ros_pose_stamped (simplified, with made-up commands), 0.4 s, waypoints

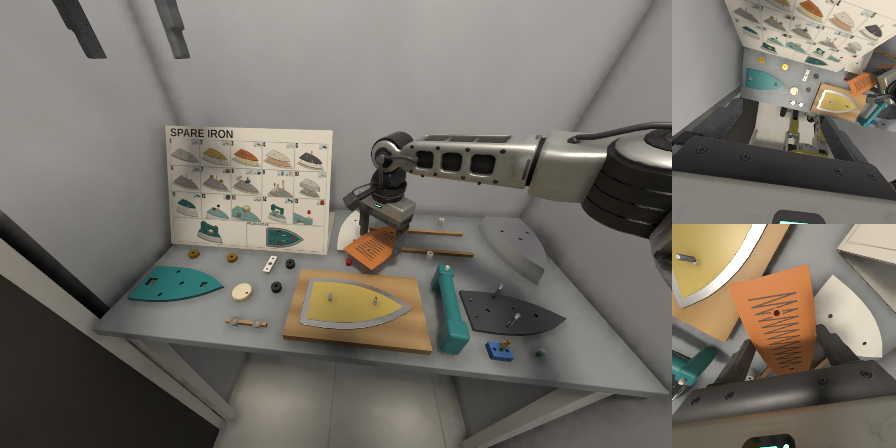R 526 -59 62, 0 0 -100, 67 74 0, 85. L 471 300 417, 0 0 -100, 0 -100 0, 110. Base. Camera 126 7 414, 79 7 -61, 9 -100 0
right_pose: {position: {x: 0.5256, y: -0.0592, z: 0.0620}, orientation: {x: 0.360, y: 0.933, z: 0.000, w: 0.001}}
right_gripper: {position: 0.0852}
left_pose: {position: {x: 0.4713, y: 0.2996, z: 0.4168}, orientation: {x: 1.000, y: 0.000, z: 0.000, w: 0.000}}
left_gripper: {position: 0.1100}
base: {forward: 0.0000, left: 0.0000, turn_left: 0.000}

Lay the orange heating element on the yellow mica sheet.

right_pose: {position: {x: 0.4695, y: -0.0195, z: 0.0734}, orientation: {x: 0.595, y: 0.804, z: 0.004, w: 0.000}}
right_gripper: {position: 0.0797}
left_pose: {position: {x: 0.4712, y: 0.2998, z: 0.4169}, orientation: {x: 1.000, y: 0.000, z: 0.000, w: 0.000}}
